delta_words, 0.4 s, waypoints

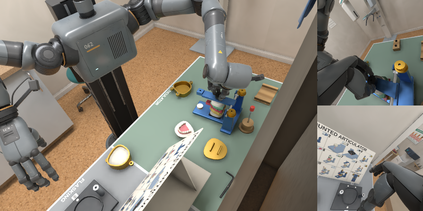R -358 457 249, 0 100 1, 49 1 -87, 96, tips 17 -13 122, 29 106 123, 6 107 125, -18 107 121. L 158 625 584, -2 100 3, 26 3 -96, 21, tips 14 -28 122, 25 -67 124, 6 -64 123, -14 -43 56. Base. Camera 766, -10 75 66, 99 14 0

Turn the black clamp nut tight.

R right 1 tipaway 0t500500500 L right 1 up 2 away 1 ccw 4 open 6t506504501i500497500m500496500r500500500
